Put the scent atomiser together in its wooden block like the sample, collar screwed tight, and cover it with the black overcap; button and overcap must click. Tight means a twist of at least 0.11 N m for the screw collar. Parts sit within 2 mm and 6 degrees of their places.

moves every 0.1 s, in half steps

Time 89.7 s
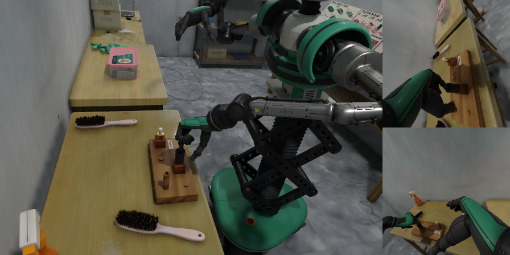C534 R509562489508561422402493484096t515488623i521606624m504606625r487607622l472604602e552585596 L508623404472594479565503424022t515480624i514429624m506457574r490460566l479461560e609554363

L503530494i501497502
L503532494i501496502
L504534493i501495502
Li501494502
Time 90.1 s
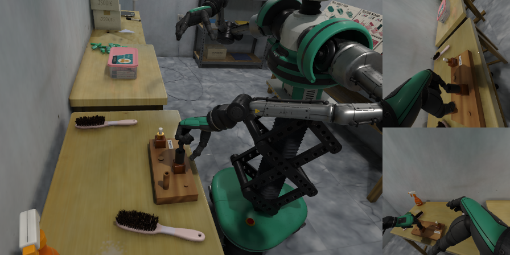C534 R509562489508561422402493484096t515488623i521606624m504606625r487607622l472604602e552585596 L507623405471593479565504424021t515480624i515431624m506457574r490460566l479461560e609554363

Li501492502
Li501491502
hold
L504536493i501490502
L504540493i502490502
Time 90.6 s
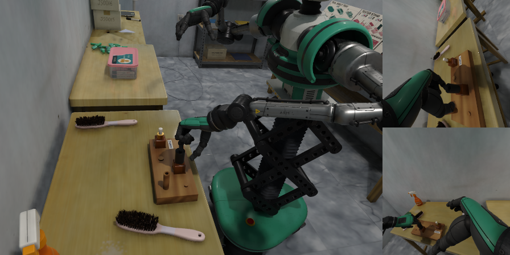C534 R509562489508561422402493484096t515488623i521606624m504606625r487607622l472604602e552585596 L507623405470593480565504424021t515480624i515431624m506457574r490460566l479461560e609554363

L504544493i502489502
L506546492i502488503
L506546492i502487503
Li502485503
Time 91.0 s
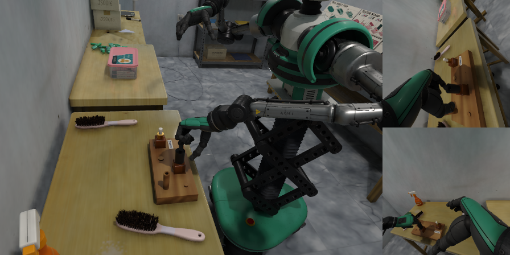C534 R509562489508561422402493484096t515488623i521606624m504606625r487607622l472604602e552585596 L507623405469593480565505424021t515480624i515431624m506457574r490460566l479461560e609554363

Li503485503
Li503484503
L506544492i503483503
L506534492i503482503
L504520493t500501500i503480503
L501502496i504481502
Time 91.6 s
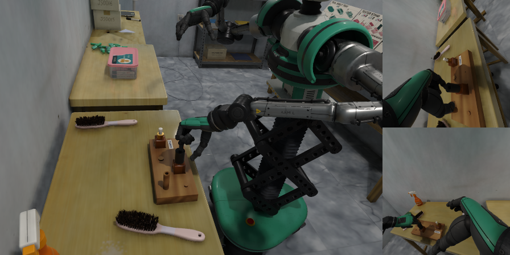C534 R509562489508562422402493484096t515488623i521606624m504606625r487607622l472604602e552585596 L508622404471593480565504424023t515480624i515428626m506457574r490460566l479461560e609553363

L499490501i503483501
L484490518i502487500
L473494530i499503499
L479512527i497512499
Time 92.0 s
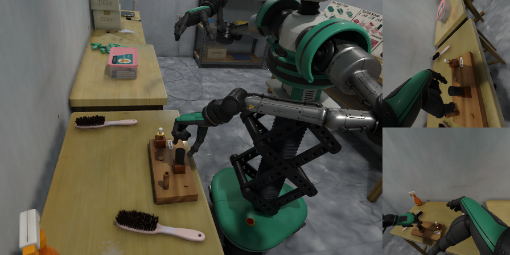C534 R508562489508562422401493484096t515488623i521606624m504606625r487607622l472604602e552585596 L505621407474594479565501424031t515481624i518412627m506457574r490460566l479461560e607564364

L489524514i497513498
L496532504
L500528500
L503520500i500501500
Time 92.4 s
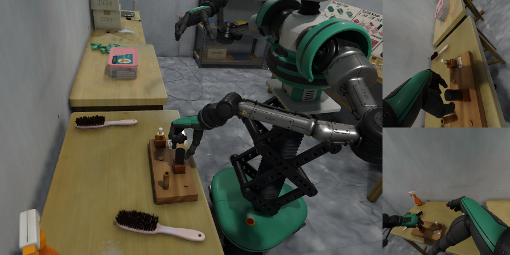C534 R508562489508562422402493484096t515488623i521606624m504606625r487607622l472604602e552585596 L503626409474594478565501424025t515481624i515425625m506457574r490460566l479461560e606572365

hold
hold
Lt500499500i500502500
Lt500496500i500504500
Li500504500
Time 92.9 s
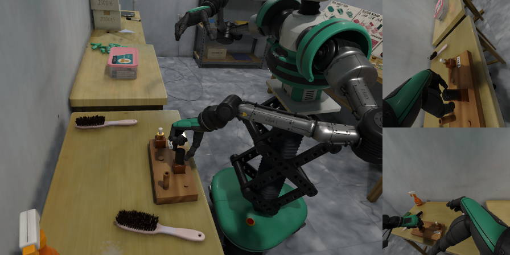C534 R508562489508562422402493484096t515488623i521606624m504606625r487607622l472604602e552585596 L503627409474594478565501424022t515479624i515427625m506457574r490460566l479461560e606572365

Lt500496500i500504500
Lt500496500i500504500
Lt500496500i500504500
Lt500499500i500501500
Lt500495499i500505499m500500499r500500499l500500499
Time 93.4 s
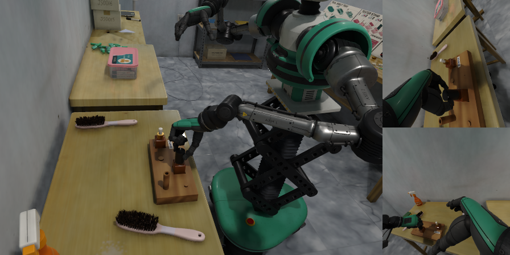C534 R508562489508562422402493484096t515488623i521606624m504606625r487607622l472604602e552585596 L503627409474594478565501424014t515473624i515432625m506457574r490460566l479461559e606572365

Lt501489497i501511497m500500497r500500497l500500497
Lt501483495i502517495l501500497
Lm500500497r500500497
L500496500t501485496m500500497r500500497l501499497
L500494500m500500497
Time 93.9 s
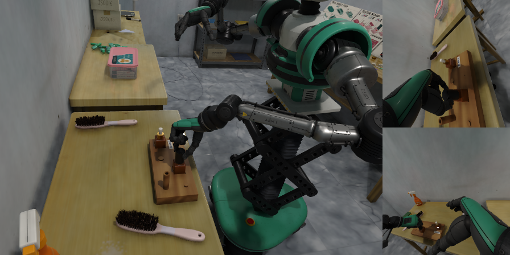C534 R508562489508562422402493484096t515488623i521606624m504606625r487607622l472604602e552585596 L503627409474594478565501424012t515472624i515433625m506457569r490460562l479460555e606572365

L500494500m500500497r500500497
L500494500i502515496m500500497r500500497l500500498
hold
Lt501487497i502513497m500500497r500499497l500500498
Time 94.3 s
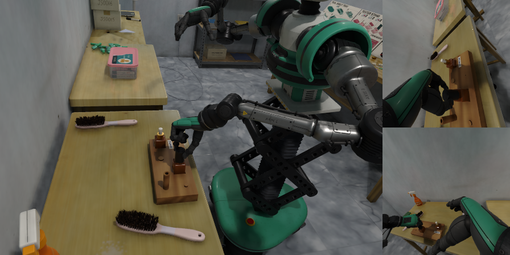C534 R508562489508562422402493484096t515488623i521606624m504606625r487607622l472604602e552585596 L503626408474594478565501424012t515472624i515433625m506457566r490460559l479460553e606572365

Lm500500497l500499498
Lt501488497i502512497m500499498
Lt501489497i501511497m500499498r499499499l500499499
Lt501491498i501510498m500499499l500499499
Ri499500500m500493500r500499500 Lr500498499
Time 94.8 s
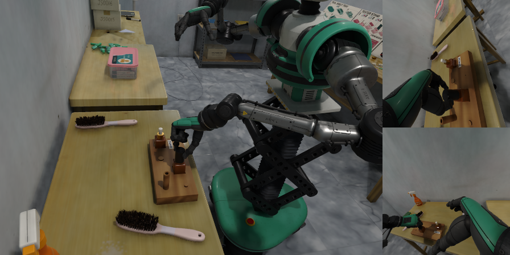C534 R508562489508562422402493484096t515488623i521606624m504606625r487607622l472604602e552585596 L503626409474594478565501424013t515472624i515433625m506455563r490459556l478459551e606572365

Ri497500500m500467494r500480501l501492504
Ri495500500m501445473r501448487l503463506 Li501510497
Ri495500500m502450457r502438457l507439486
Rm502473461r502459447l506447460
